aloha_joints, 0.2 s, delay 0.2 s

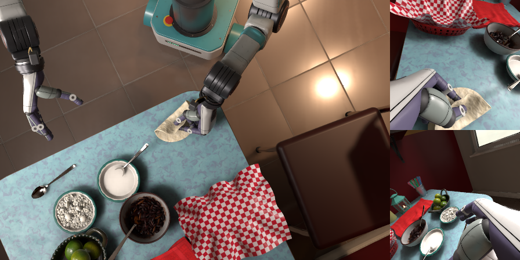R joints 39 52 -32 121 -133 52 -85, 574 -131 918, 24 82 -52, 93 -36 -13, 93, tips 15 -10 122, 21 103 119, 4 105 123, -13 105 119, -28 101 98. L joints 8 12 -5 129 16 -92 88, 480 136 762, 28 -70 -65, -56 -67 48, 0, tips 21 -38 123, 21 -54 121, 7 -36 87, -9 -31 79, -18 -32 71. Torso joints 298. Camera 556 207 1971, -6 -2 -100, -33 94 0
[0.143, 0.207, -0.089, 2.254, 0.277, -1.608, 1.543, 0.00, 0.021, -0.038, 0.123, 0.021, -0.054, 0.121, 0.007, -0.036, 0.087, -0.009, -0.031, 0.079, -0.018, -0.032, 0.071, 0.688, 0.914, -0.553, 2.108, -2.319, 0.910, -1.475, 1.00, 0.015, -0.010, 0.122, 0.021, 0.103, 0.119, 0.004, 0.105, 0.123, -0.013, 0.105, 0.119, -0.028, 0.101, 0.098, 0.298]

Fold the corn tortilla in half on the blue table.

[0.177, 0.221, -0.037, 2.184, 0.361, -1.607, 1.525, 0.00, 0.021, -0.039, 0.122, 0.021, -0.053, 0.121, 0.007, -0.036, 0.087, -0.009, -0.031, 0.078, -0.018, -0.032, 0.071, 0.688, 0.913, -0.553, 2.107, -2.319, 0.909, -1.476, 1.00, 0.015, -0.010, 0.122, 0.021, 0.103, 0.119, 0.004, 0.105, 0.123, -0.013, 0.105, 0.119, -0.028, 0.101, 0.098, 0.298]
